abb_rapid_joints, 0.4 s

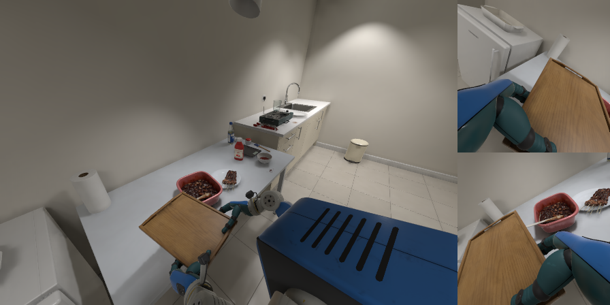R joints -23 40 20 117 81 -59 45, 426 -338 955, 19 86 -47, 86 -38 -35, 84, tips 15 -3 124, 21 96 125, 4 96 125. L joints 12 -5 -68 110 -38 -88 143, 395 -190 955, 51 -72 -47, -64 -69 35, 83, tips 15 3 124, 20 -96 125, 4 -93 125. Torso joints 676. Base. Head -46 29. Camera 116 -63 1494, 61 -63 -48, -72 -70 0
T_ROB_R: MoveAbsJ [-22.9,40.1,20.2,117.0,81.2,-59.2,45.5], vmax, fine, tool0;
T_ROB_R: g_MoveTo 84.2;
T_ROB_R: Set_thumb [15.0,-3.2,124.4];
T_ROB_R: Set_index [21.4,95.7,125.3];
T_ROB_R: Set_middle [4.2,96.5,125.2];
T_ROB_L: MoveAbsJ [11.6,-5.3,-68.4,109.7,-37.6,-88.3,142.8], vmax, fine, tool0;
T_ROB_L: g_MoveTo 82.5;
T_ROB_L: Set_thumb [14.9,3.0,124.1];
T_ROB_L: Set_index [19.8,-95.5,125.2];
T_ROB_L: Set_middle [4.3,-93.4,125.2];
Set_torso [675.9];
Set_base [0.0,0.0,0.0];
Set_head [-45.8,28.6];

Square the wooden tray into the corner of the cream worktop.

T_ROB_R: MoveAbsJ [-22.8,40.0,20.2,117.0,81.7,-59.1,44.4], vmax, fine, tool0;
T_ROB_R: g_MoveTo 83.5;
T_ROB_R: Set_thumb [11.5,-3.4,124.1];
T_ROB_R: Set_index [22.9,93.5,125.7];
T_ROB_R: Set_middle [4.1,96.7,125.2];
T_ROB_L: MoveAbsJ [11.9,-5.4,-68.4,109.4,-37.5,-88.2,142.5], vmax, fine, tool0;
T_ROB_L: g_MoveTo 81.1;
T_ROB_L: Set_thumb [14.8,2.6,124.5];
T_ROB_L: Set_index [21.2,-92.2,125.5];
T_ROB_L: Set_middle [4.3,-93.1,125.2];
Set_base [8.3,-49.5,-0.1];
